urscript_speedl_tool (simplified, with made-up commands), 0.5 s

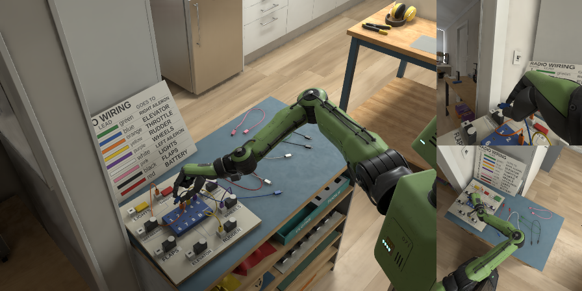R -156 917 825, -56 73 -39, -83 -47 31, 1, tips 16 36 124, 16 59 125, 7 45 63, -10 43 56. Base. Camera 1941, -3 66 75, 100 4 0

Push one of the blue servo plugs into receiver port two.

speedl(in_tool([-0.015, 0.003, -0.003, 0.10, -0.42, -0.53]), a=5)
rq_move(253)
set_thumb([0.000, 0.000, 0.000])
set_index([0.000, 0.000, 0.000])
set_middle([0.000, 0.000, 0.000])
set_ring([0.000, 0.000, 0.000])
set_base([0.000, 0.000, 0.000])
